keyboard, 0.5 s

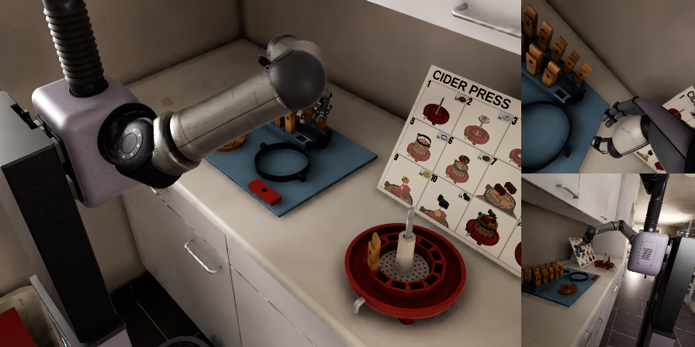R 65 709 1071, -14 99 -9, 86 17 49, 26, tips 12 20 104, 20 58 105, 5 58 105, -8 34 55. Base. Camera 868, -4 63 78, 100 7 0

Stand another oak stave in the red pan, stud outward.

> a28 f13 w105 k2 q6 j3 x1
